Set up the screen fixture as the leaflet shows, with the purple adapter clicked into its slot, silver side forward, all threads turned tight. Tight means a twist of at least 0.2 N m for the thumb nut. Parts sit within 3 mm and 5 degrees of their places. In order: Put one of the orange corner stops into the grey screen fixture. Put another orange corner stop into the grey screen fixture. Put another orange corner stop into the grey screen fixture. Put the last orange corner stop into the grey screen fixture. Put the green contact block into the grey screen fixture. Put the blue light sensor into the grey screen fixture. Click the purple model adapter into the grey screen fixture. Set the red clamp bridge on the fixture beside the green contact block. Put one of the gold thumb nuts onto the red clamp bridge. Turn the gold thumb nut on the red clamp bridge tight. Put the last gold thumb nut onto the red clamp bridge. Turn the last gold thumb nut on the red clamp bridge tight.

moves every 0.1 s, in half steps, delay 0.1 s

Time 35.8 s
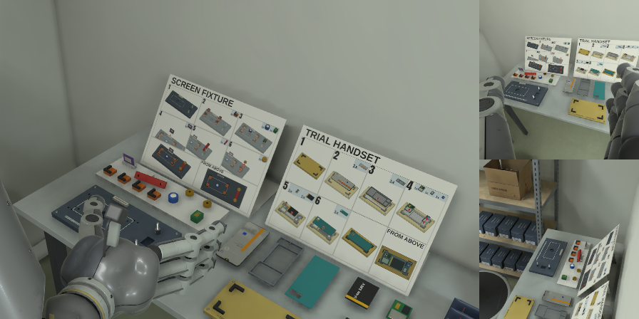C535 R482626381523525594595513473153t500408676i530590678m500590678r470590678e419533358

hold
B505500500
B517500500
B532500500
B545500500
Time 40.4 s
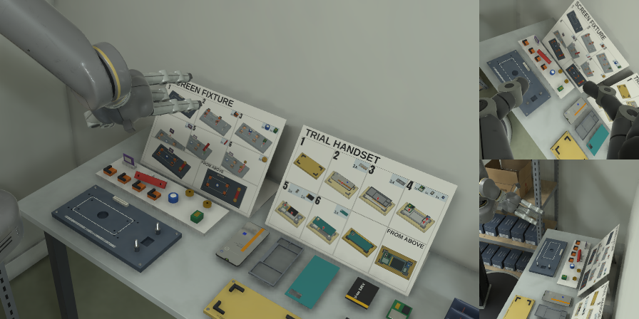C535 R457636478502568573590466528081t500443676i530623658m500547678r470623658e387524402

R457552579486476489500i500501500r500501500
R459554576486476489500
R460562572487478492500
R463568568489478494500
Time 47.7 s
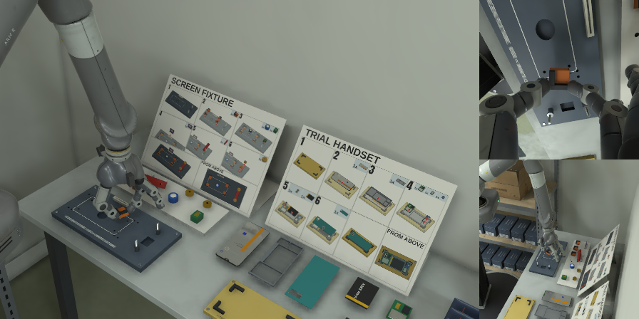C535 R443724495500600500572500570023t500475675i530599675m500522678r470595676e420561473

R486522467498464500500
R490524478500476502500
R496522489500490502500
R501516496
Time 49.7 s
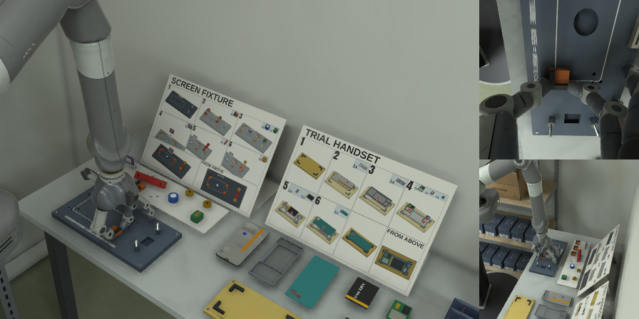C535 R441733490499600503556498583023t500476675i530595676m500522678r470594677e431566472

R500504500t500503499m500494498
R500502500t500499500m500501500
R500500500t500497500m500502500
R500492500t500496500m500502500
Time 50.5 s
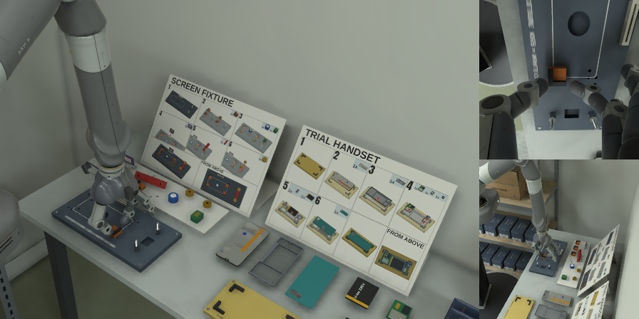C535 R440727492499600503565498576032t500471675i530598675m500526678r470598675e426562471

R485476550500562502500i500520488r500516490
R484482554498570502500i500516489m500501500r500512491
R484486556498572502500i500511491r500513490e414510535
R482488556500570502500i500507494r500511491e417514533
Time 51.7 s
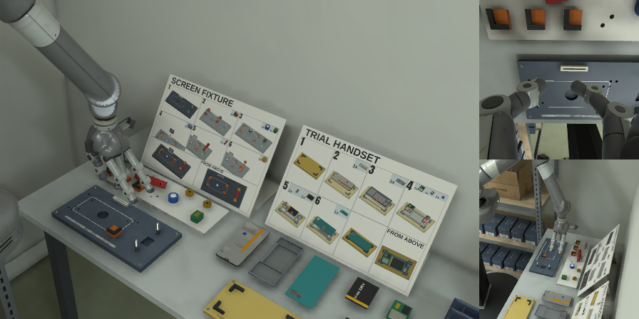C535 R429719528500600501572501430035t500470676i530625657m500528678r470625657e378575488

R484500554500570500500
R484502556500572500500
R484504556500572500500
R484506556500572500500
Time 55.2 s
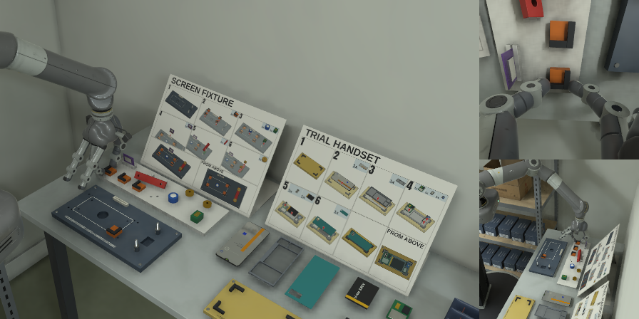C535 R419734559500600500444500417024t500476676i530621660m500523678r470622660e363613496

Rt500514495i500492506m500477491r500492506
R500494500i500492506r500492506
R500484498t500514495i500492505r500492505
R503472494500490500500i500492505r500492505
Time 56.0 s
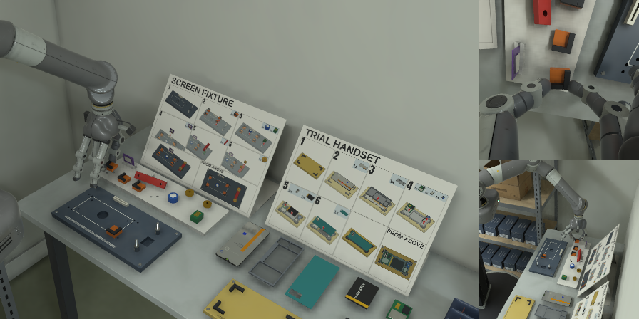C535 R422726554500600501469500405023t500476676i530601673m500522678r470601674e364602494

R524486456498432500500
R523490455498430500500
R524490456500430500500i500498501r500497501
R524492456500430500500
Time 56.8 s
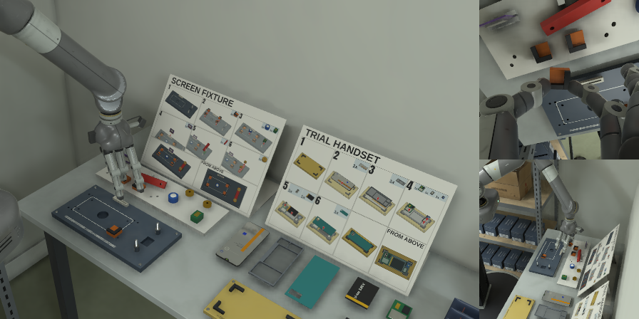C535 R432722535500600500569500428023t500476676i530595676m500522678r470595676e379582491

R524496456500430500500
R523498455498430500500
R523500455498430500500
R524500456500430500500
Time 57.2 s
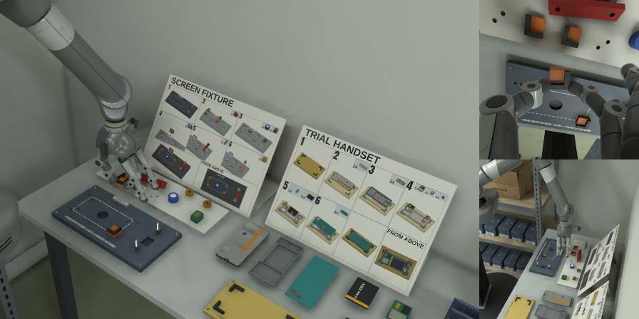C535 R437722525501600500597499474023t500476676i530595676m500522678r470595676e391574488

R524502456500432502500
R524502456498432502500
R524504456498430500500
R523506455500430502500
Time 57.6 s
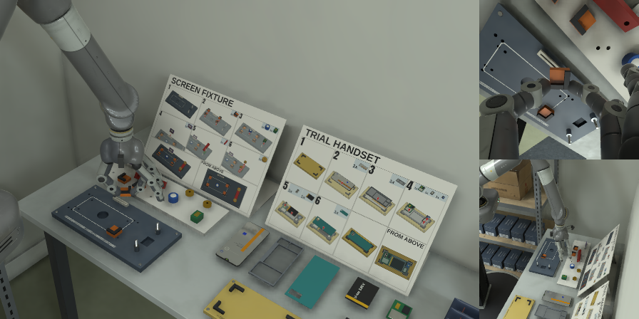C535 R443723515501600499596500527023t500476676i530595676m500522678r470595676e405568483

R522506457500432502500
R522510459500436500500
R519512465500442500500
R516514470500452502500
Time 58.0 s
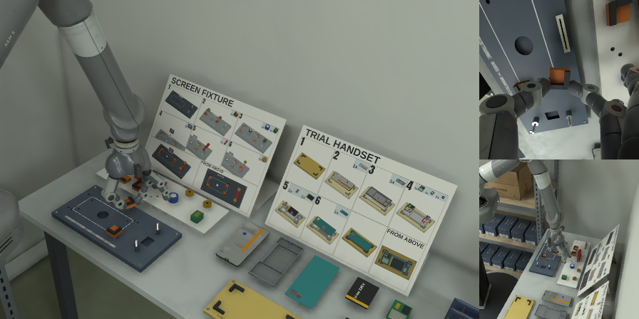C535 R447725507500600500571500570023t500476676i530595676m500522678r470595676e418566478

R515516476500464502500
R509520483500476500500
R504520491500488500500
R501514496
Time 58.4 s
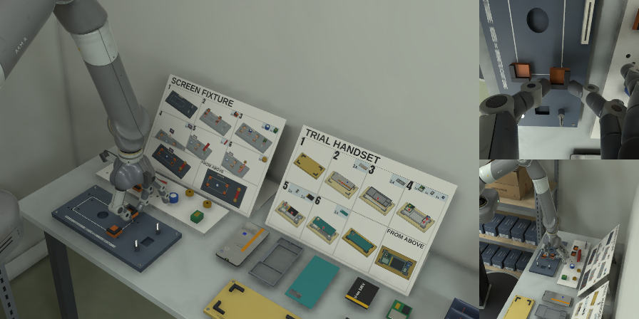C535 R449729503500600500556500583023t500476676i530595676m500522678r470595676e424568477

hold
R500502500500500498500
R500500500
hold
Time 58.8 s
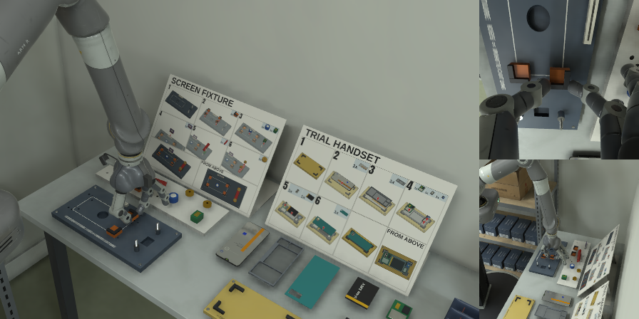C535 R449730503500600500555500583023t500476676i530595676m500522678r470595676e424568477

hold
R498500500
R498502498502502500500
R498504498
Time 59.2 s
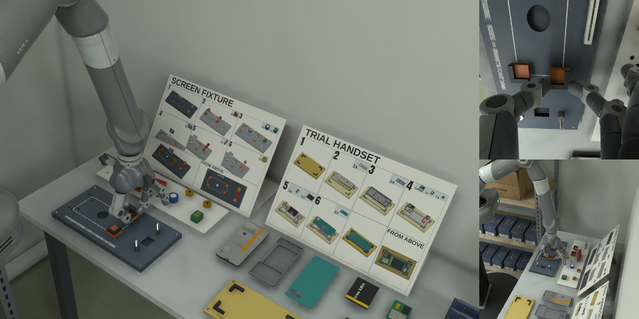C535 R449730503500600500556500583023t500476676i530595676m500522678r470595676e425568477

R500504500
R500506500
R500508500
R500508500
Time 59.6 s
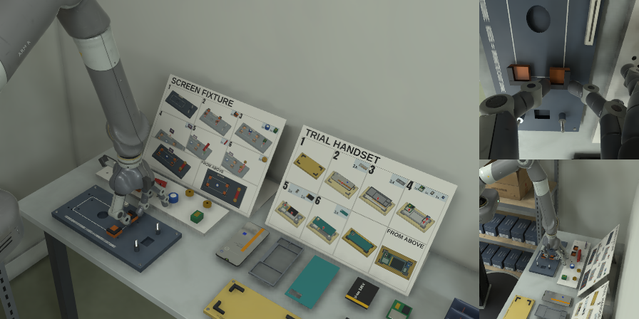C535 R449731503500600501556499583023t500476676i530595676m500522678r470595676e426569477

R500508500
R500506500
hold
hold
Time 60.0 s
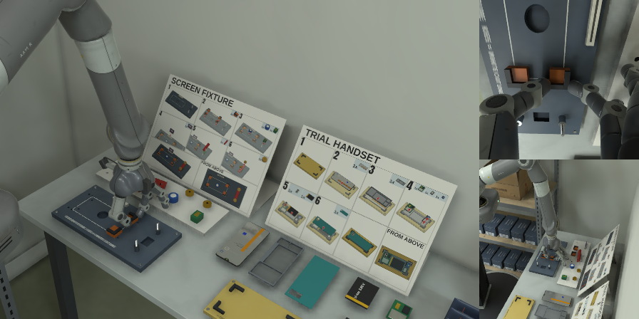C535 R449732503500600501556499583023t500476676i530595676m500522678r470595676e426570478

R500502500t500511496m500483494
Rt500504499m500494498
Rt500499500m500501500
R500498500t500498500m500502500
R500492500t500496500m500502500
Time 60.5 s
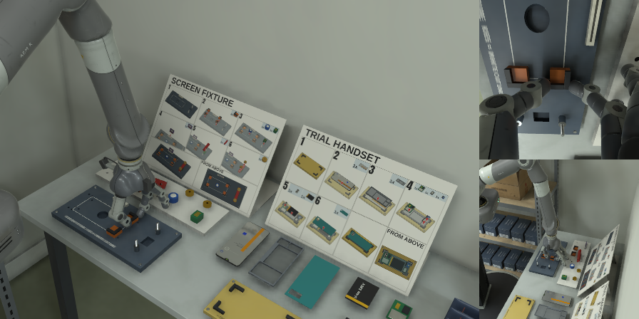C535 R449732503500600501556499583027t500475676i530595676m500525678r470595676e426570478

R500482502500498500500t500496500m500502500
R496468509500488500500
R492460521500478500500i500512494m500502500r500512494
R484464540500460500500t500499500i500517491r500517491
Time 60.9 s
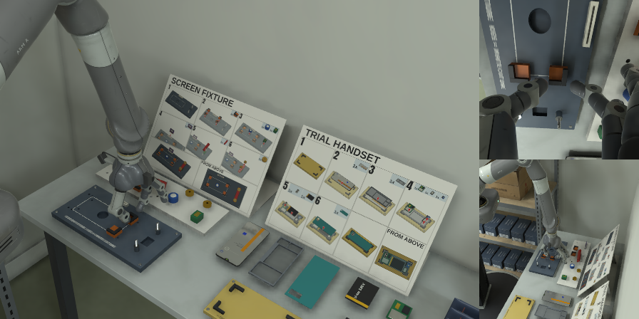C535 R448726505500600501549499587033t500471676i530598675m500527678r470598675e423566476

R479472557498444500500i500520487r500517490e468492508
R476480565498436500500i500515490r500516489
R473486568500432500500i500513490r500513490
R473492566500432500500r500509493
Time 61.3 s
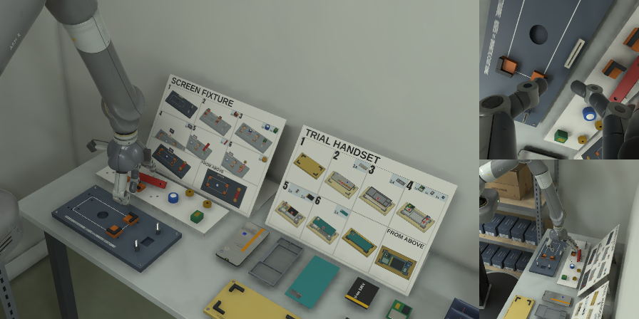C535 R444722517500600500510500599034t500471676i530619662m500528678r470618663e419565477

R475496567500432500500i500504496r500504496
R473498568500432500500i500504497
R475502569500434500500i500504496
R476506563500438500500i500503497
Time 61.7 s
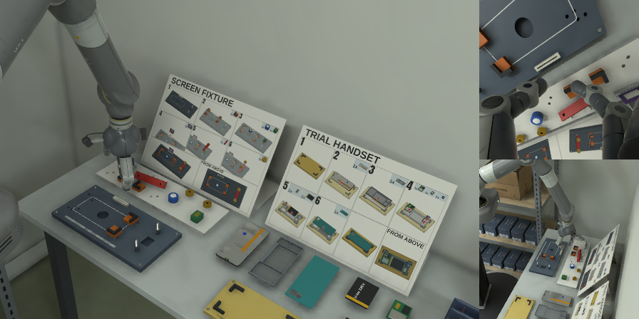C535 R437721533500600500453500588034t500471676i530624658m500528678r470624657e419570481

R479510559500442500500i500501499
R480512551502450500500
R484516540502460500500
R491520529502472500500
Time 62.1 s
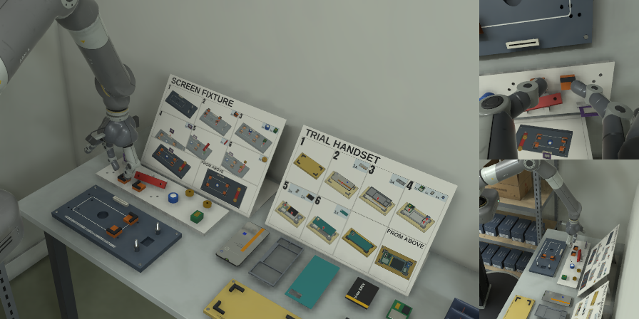C535 R433724545500600499423500563034t500471676i530625657m500528678r470624657e420577484

R492522519502480500500
R496516509
R499506504500498498500
R500502500
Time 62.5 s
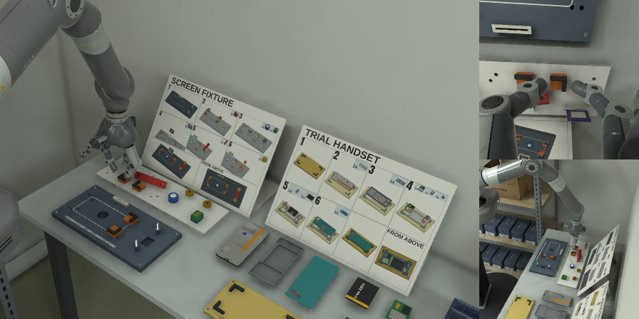C535 R432727547500600500417500556034t500471676i530625657m500528678r470624657e420581486

hold
hold
hold
R500508500
R500518500
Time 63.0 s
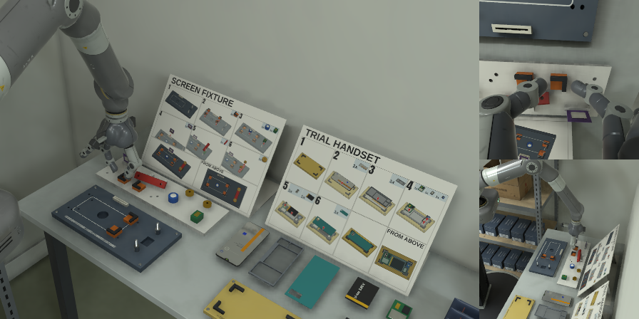C535 R432727547500600500417501556034t500471676i530625657m500528678r470624657e420582487

R500526500
R500528500
R500520500
R500510500
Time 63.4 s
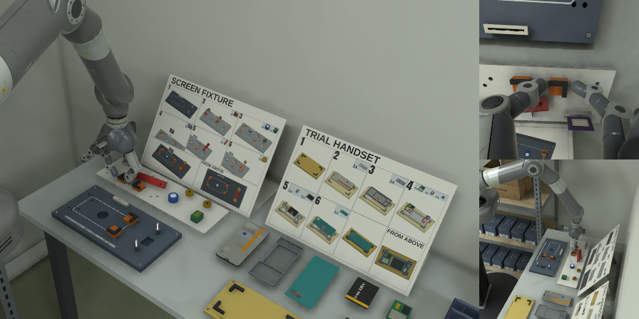C535 R432733547500600499417501556034t500471676i530625657m500528678r470624657e420586488

hold
hold
Rt500505500m500495500
hold
Rm500495500
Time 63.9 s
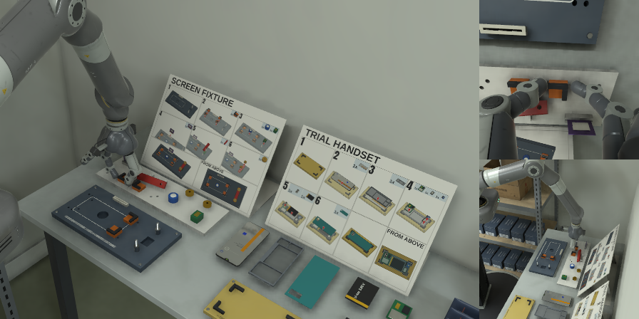C535 R432734547500600500417500556030t500472676i530625657m500526678r470624657e420586488

Rt500499500m500495500
Rt500504499i500498502m500492498r500499502
Rt500510497i500493506m500485495r500494505
Rt500516495i500493506m500480492r500493506
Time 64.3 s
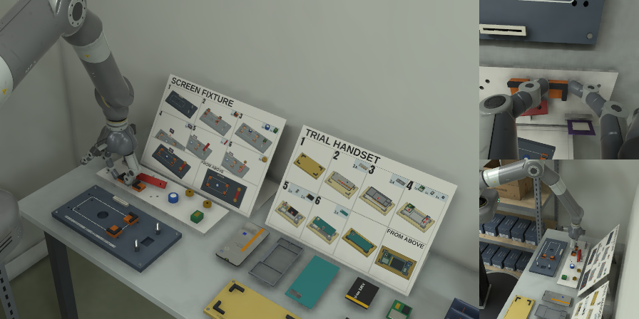C535 R432734547500600500417500556025t500474676i530622659m500522678r470623658e420586488

Ri500492506r500490508
R500498500t500515495i500492506m500479492r500494505
R500490500i500492506r500496503
R498478498i500492505r500498501
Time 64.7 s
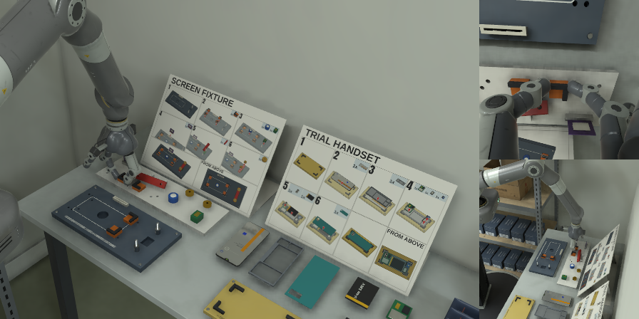C535 R432733547501600500417501556023t500475676i530612667m500522678r470611669e420585488

R494464491i500492505r500498501
R482460476i500492505r500498501
R467464457i500492505r500495503
R454472439
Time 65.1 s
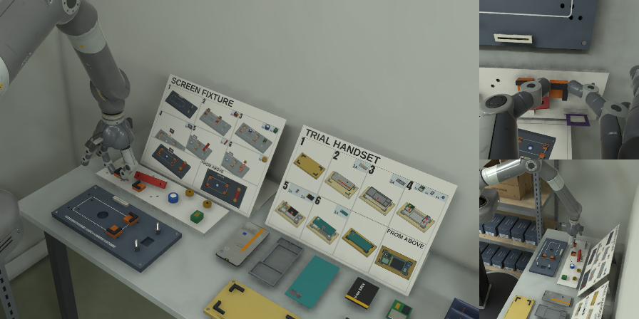C535 R428725542501600500417500556023t500475676i530603673m500522678r470607670e418576484

R447480425r500495503
R444488420
R440494420
R443502422
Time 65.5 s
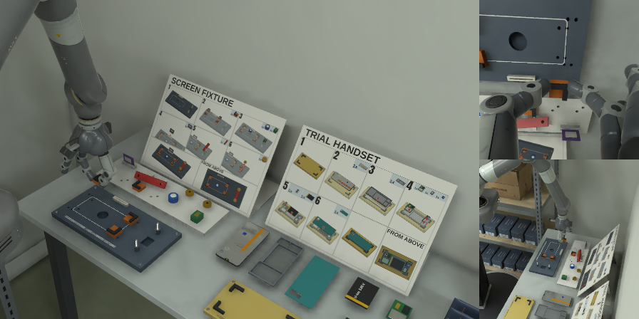C535 R416722525501600500417500556023t500475676i530599675m500522678r470603673e411565480

R450510430
R460518444
R467524457
R479526472
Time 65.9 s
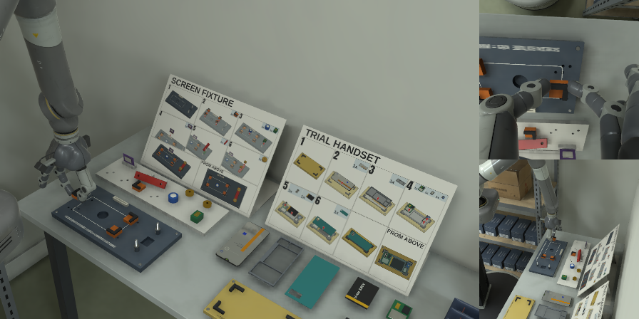C535 R407725513501600500417500556023t500475676i530599675m500522678r470603673e406563479

R490524486
R499518496
R500510500
hold
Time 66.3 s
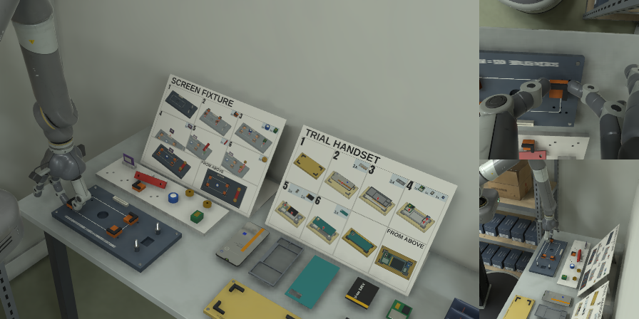C535 R405730510501600500417501556023t500475676i530599675m500522678r470603673e404566482

hold
hold
R500502498505498497500
R500502498509498496500
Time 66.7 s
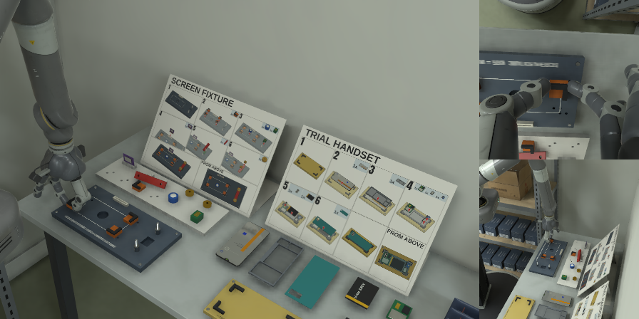C535 R406730510501600501417501556023t500475676i530599675m500522678r470603673e403566482

R498502498
R500504500502500498500
R502508500
R500508500
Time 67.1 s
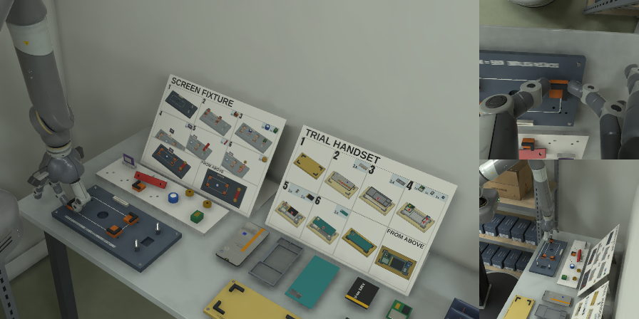C535 R405731510503600504417500555023t500475676i530599675m500522678r470603673e401566482

R500508500
R500508500
hold
hold
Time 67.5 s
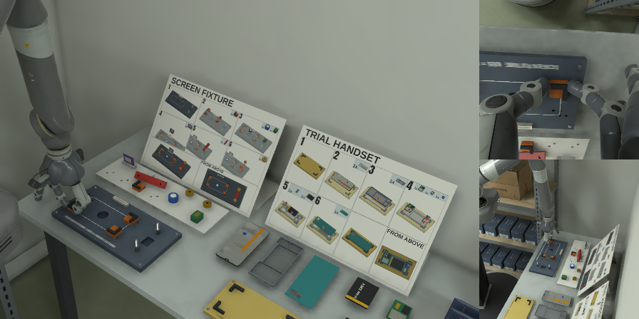C535 R405732510503600504417500555023t500476676i530599675m500522678r470603673e400568483

hold
R500502498t500511496m500484494r500499500
Rt500504499m500494498
R500502500t500499500m500501500r500501500
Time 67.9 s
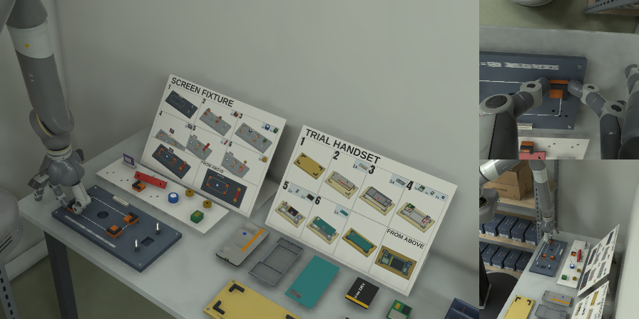C535 R405733510503600504417500555024t500476675i530599675m500523678r470601674e400568483

R500500500t500497500m500502500
R500494500t500496500m500503500
R502484500t500496500m500503500
R507470505t500495500i500512492m500505500r500507495
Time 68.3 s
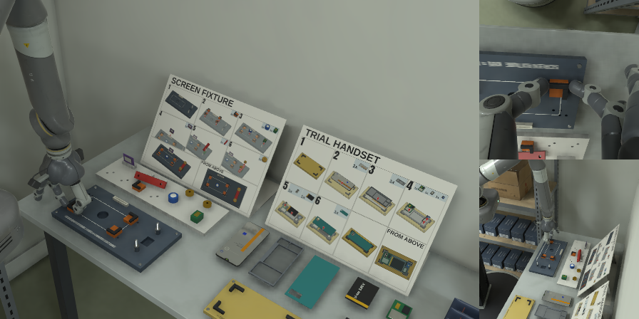C535 R406731510503600504417500555031t500472676i530599675m500526678r470603673e400566482

R518460513t500497500i500515491r500516489
R538462527t500498500i500516490m500502500r500515489
R559468544498500502500i500513490r500513490e548492484
R572478552i500507494r500508493
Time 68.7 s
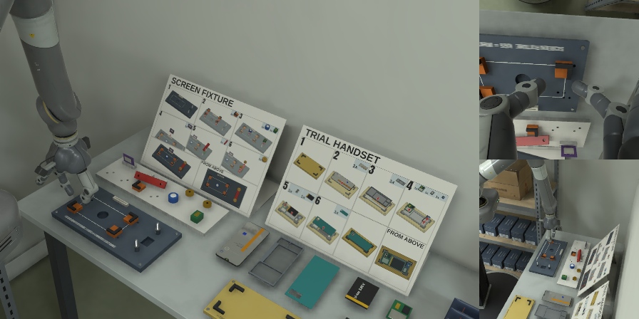C535 R413723516503600504417500555038t500469676i530617664m500529678r470619662e407562478

R577484555497500504500r500505495
R579492557r500502498
R579498557498502502500i500505496r500505496
R572504552r500505496
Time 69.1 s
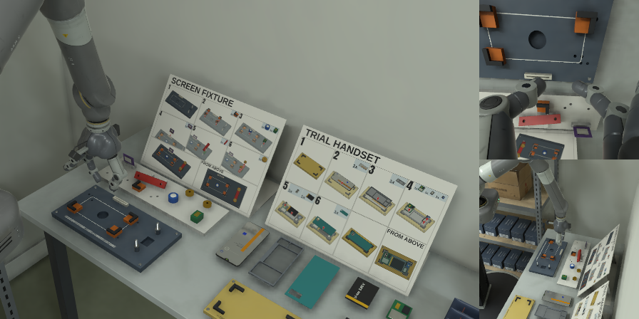C535 R430721528501600501417500555038t500469676i530618663m500529678r470621660e420567478

R565510547498500502500i500505496
R554516538i500504496
R543520530
R527520521
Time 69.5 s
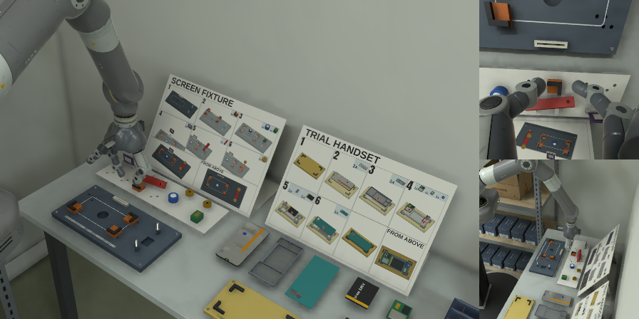C535 R443724537500600500417500555038t500469676i530623658m500529678r470623658e427576480

R516518511
R507514505
R504508503
hold
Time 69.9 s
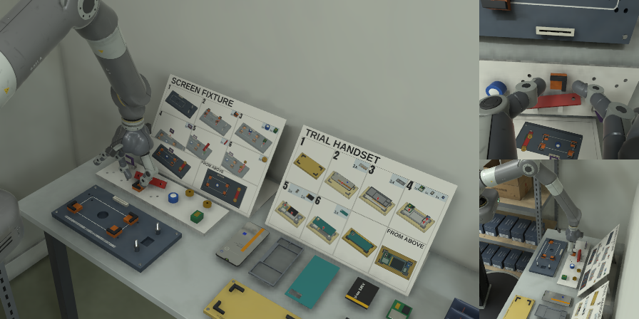C535 R445727539500600500417500555038t500469676i530624657m500529678r470623658e429579482

hold
hold
R500508500
R500518500
R500526500
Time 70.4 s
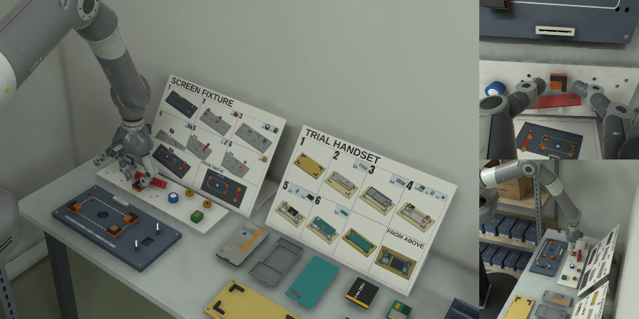C535 R445729539500600500417500555038t500469676i530624657m500529678r470623658e429581482

R500528500
R500522498
R500510500500500500500
hold
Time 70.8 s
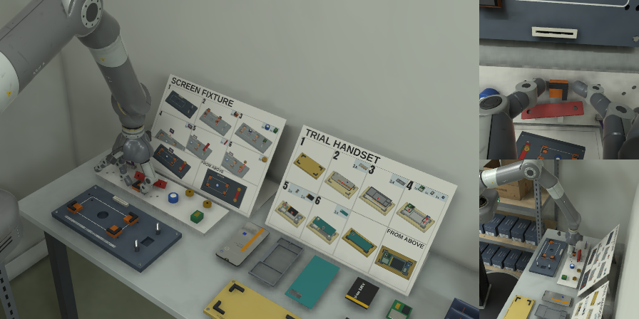C535 R445734539500600500417500555038t500469676i530624657m500529678r470623658e430584484

hold
Rt500505500m500495500
hold
Rm500495500
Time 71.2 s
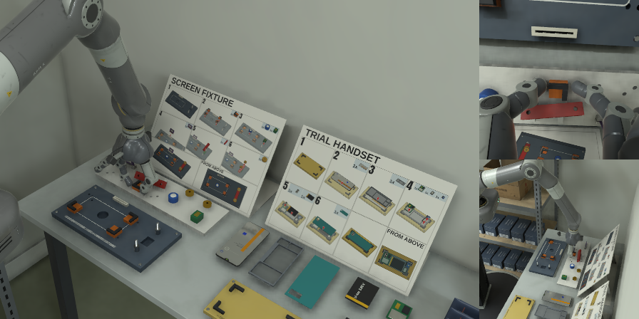C535 R445734539500600500417500555031t500471676i530624657m500526678r470623658e429584484

Rt500505500m500495500
Rt500505500m500495500
Rt500501500m500499500
Rt500505498i500498502m500491497r500499500
Rt500510496i500493506m500483493r500496503
